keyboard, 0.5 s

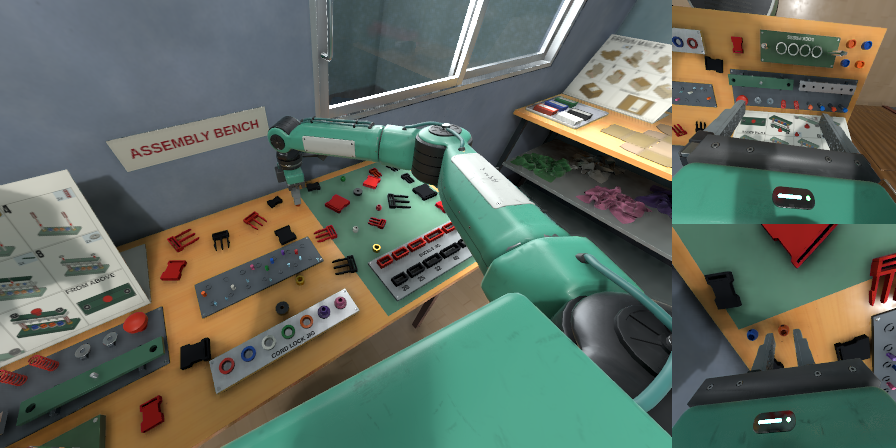R -124 531 602, 1 100 0, 33 0 -94, 28. L -502 284 54, 1 100 -1, -91 0 -42, 110. Base. Camera 569, 0 74 68, 100 0 0

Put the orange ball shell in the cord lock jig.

R> d2 f19
